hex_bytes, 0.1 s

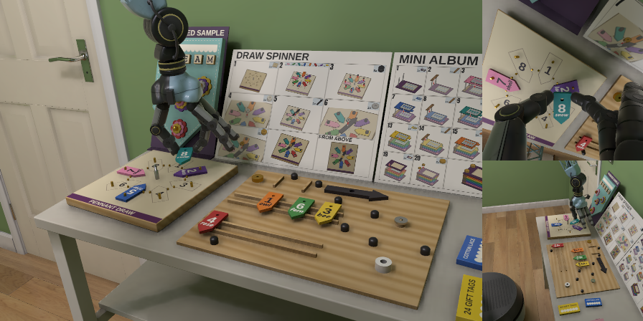R -166 401 1029, 3 100 0, 100 -3 -8, 31, tips 0 -29 176, 30 114 166, 0 25 178, -30 109 168. Camera 495, -3 40 92, 100 8 0

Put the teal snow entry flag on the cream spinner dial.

8D870180E7FF80373EE67800800800800800800800800800800800800
